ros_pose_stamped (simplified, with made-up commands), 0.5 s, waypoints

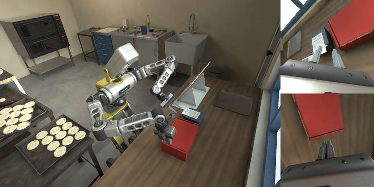R 559 -141 143, 22 15 -96, 97 6 23, 4. L 465 142 128, 74 20 -64, -35 -70 -62, 34. Base. Camera 817 -629 865, -54 61 -57, 78 61 -9
right_pose: {position: {x: 0.5595, y: -0.1413, z: 0.1428}, orientation: {x: 0.673, y: 0.727, z: 0.133, w: 0.029}}
right_gripper: {position: 0.0037}
left_pose: {position: {x: 0.4652, y: 0.1421, z: 0.1277}, orientation: {x: -0.853, y: 0.306, z: -0.347, w: 0.242}}
left_gripper: {position: 0.0345}
base: {forward: 0.0000, left: 0.0000, turn_left: 0.000}

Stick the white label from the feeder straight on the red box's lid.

right_pose: {position: {x: 0.5939, y: -0.2001, z: 0.1561}, orientation: {x: 0.668, y: 0.725, z: 0.167, w: 0.015}}
right_gripper: {position: 0.0003}
left_pose: {position: {x: 0.4562, y: 0.1815, z: 0.1184}, orientation: {x: -0.709, y: 0.501, z: -0.249, w: 0.430}}
left_gripper: {position: 0.0383}
